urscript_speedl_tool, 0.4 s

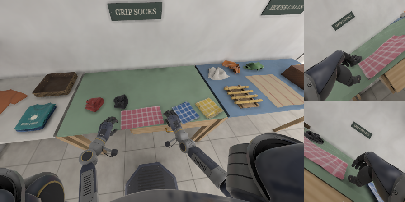R 103 655 360, -28 67 69, -21 -74 64, 29, tips 15 25 124, 21 69 126, 4 69 125, -13 69 122, -28 71 109. L -238 627 282, 12 81 57, -8 59 -81, 42, tips 15 -21 125, 21 -73 125, 4 -83 126, -12 -83 122, -28 -88 109. Base. Camera 1491, 0 79 62, 100 0 0

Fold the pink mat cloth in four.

speedl(in_tool([0.001, -0.010, -0.034, 0.05, -0.05, -0.03]), a=5) # right
rq_move(112) # right
set_thumb([0.000, -0.013, 0.000]) # right
set_index([0.000, 0.013, 0.000]) # right
set_middle([0.000, 0.013, 0.000]) # right
set_ring([0.000, 0.018, 0.000]) # right
set_little([-0.001, 0.018, 0.000]) # right
speedl(in_tool([0.031, -0.072, -0.007, -0.23, 0.16, 0.29]), a=5) # left
rq_move(139) # left
set_thumb([0.000, 0.000, 0.000]) # left
set_index([0.000, 0.000, 0.000]) # left
set_middle([0.000, 0.000, 0.000]) # left
set_ring([0.000, 0.000, 0.000]) # left
set_little([0.002, 0.010, -0.002]) # left
set_base([0.000, 0.000, 0.000])
